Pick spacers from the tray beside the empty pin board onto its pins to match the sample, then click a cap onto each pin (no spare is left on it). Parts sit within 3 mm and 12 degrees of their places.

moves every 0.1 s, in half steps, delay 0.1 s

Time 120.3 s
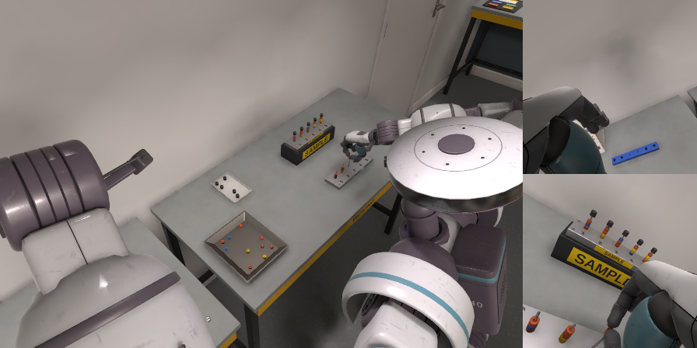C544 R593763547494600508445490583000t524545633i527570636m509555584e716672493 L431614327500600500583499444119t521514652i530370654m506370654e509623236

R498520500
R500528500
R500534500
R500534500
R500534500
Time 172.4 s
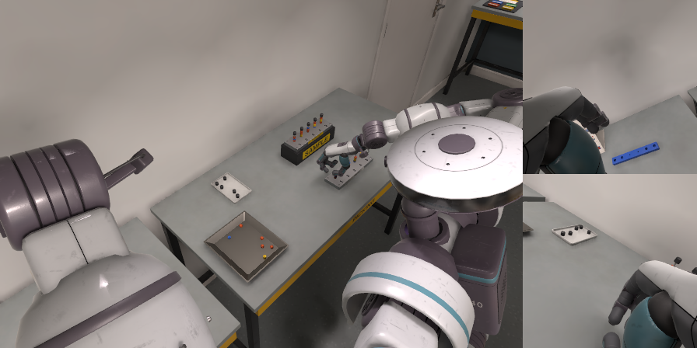C544 R565763520486598486412494548003t524541633i526575636m509554592e706674504 L432614327500600499583499444119t521514652i530370654m506370654e509623236

R423508426488476503500
R423510426488476503500
R425510426490476501500
R425510426490476501500
R423512426488476501500
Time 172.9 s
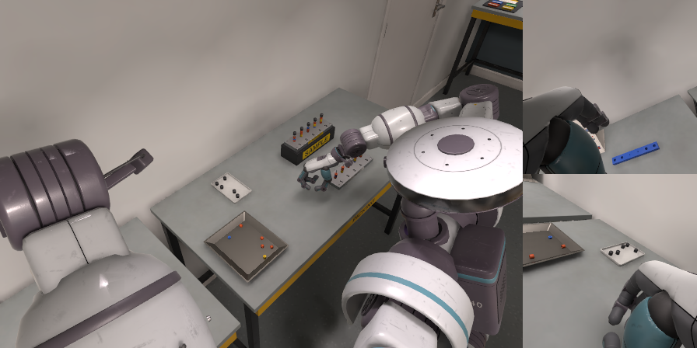C544 R545765499490596474404497527003t524541633i526575636m509554592e687679518 L432614327500600499583499444119t521514652i530370654m506370654e509623236

R423514426488476499500e399522546
R423512426490476499500e394516543
R423510428490476499500e392516537
R425514426488476499500e389520531
R425514426490476499500
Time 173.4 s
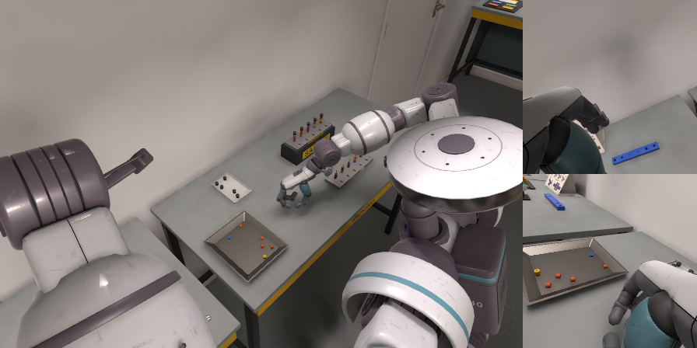C544 R524768479498593463400500504003t524541633i526575636m509554592e659684530 L432614327500600499583499444119t521514652i530370654m506370654e509623236

R423512426490476499500
R423514425490476497500
R425516426490476497500e378526504
R427516430492478497500e383524498
R434514435494484499500e398524492
